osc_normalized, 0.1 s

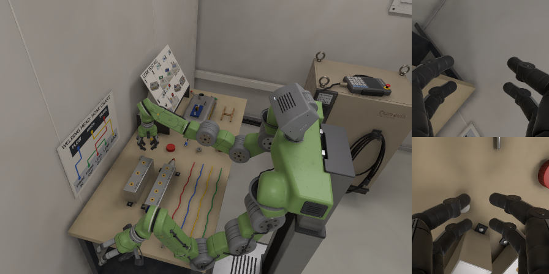R 680 -223 81, 6 -2 -100, -89 -46 -4, 22, tips 18 -19 147, 18 19 146, -18 19 146, -18 -19 147. L 561 395 148, 60 25 -76, 51 62 60, 64, tips 18 40 147, 18 -40 147, -18 -39 146, -18 39 146. Base. Camera 195 797 1136, 13 -74 -66, -97 -23 7

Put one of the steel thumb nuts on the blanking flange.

[0.040, 0.058, -0.035, 0.006, 0.033, 0.103, 0.65, 0.000, 0.000, 0.000, 0.000, 0.000, 0.000, 0.000, 0.000, 0.000, 0.000, 0.000, 0.000, 0.001, 0.002, -0.002, 0.000, 0.000, 0.000, -0.02, 0.000, 0.000, 0.000, 0.000, 0.000, 0.000, 0.000, 0.000, 0.000, 0.000, 0.000, 0.000, 0.000, 0.000, 0.000]
